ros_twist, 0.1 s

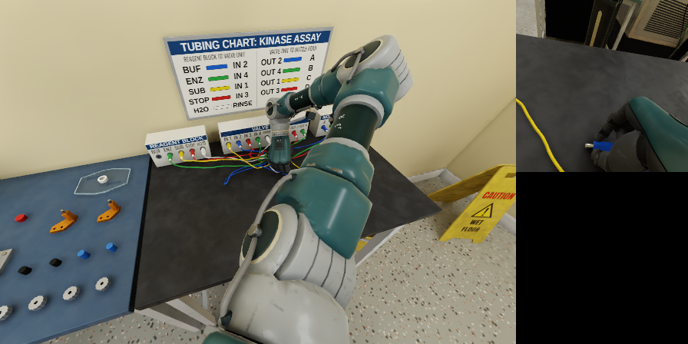R 116 -574 17, -27 -8 -96, -6 100 -7, 0, tips 13 36 124, 18 58 126, 7 45 62, -10 44 55, -22 42 51. Base. Head -72 46. Camera 75 -83 517, 21 -66 -72, -95 -31 0

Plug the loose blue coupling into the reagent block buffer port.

twist: {linear: {x: -0.026, y: 0.010, z: 0.002}, angular: {x: 0.01, y: 0.00, z: -0.18}}
gripper: {position: 0.000}
thumb: {thumb_x: 0.000, thumb_y: 0.000, thumb_z: 0.000}
index: {index_x: 0.000, index_y: 0.000, index_z: 0.000}
middle: {middle_x: 0.000, middle_y: 0.000, middle_z: 0.000}
ring: {ring_x: 0.000, ring_y: 0.000, ring_z: 0.000}
little: {little_x: 0.000, little_y: 0.000, little_z: 0.000}
cmd_vel: {linear: {x: 0.000, y: 0.000}, angular: {z: 0.00}}
head: {pan: 0.00, tilt: 0.00}
